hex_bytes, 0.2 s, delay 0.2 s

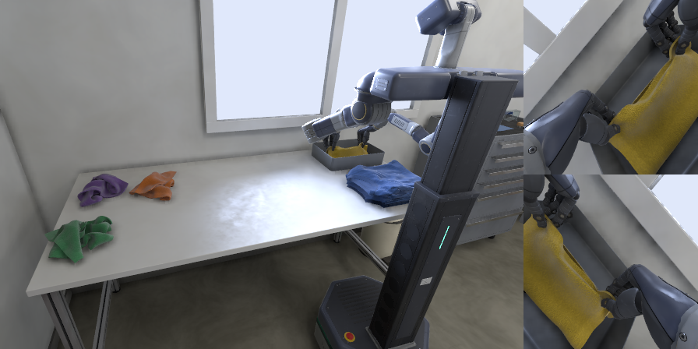R 622 607 1613, 2 100 -3, -63 3 78, 0, tips 19 37 125, 22 54 127, 4 50 127, -12 47 122, -27 49 109. L 431 605 1546, 0 100 -3, 1 -3 -100, 2, tips 18 -36 125, 23 -54 127, 9 -53 126, -13 -47 122, -28 -49 110. Base. Camera 1491, 2 46 89, 100 -4 0

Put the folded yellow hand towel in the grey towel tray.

7C38A08C381E80F817FFF8008008008008008008008008008008008008008008007D37538C27D9801802FFF800800800800800800800800800800800800800800800800800800
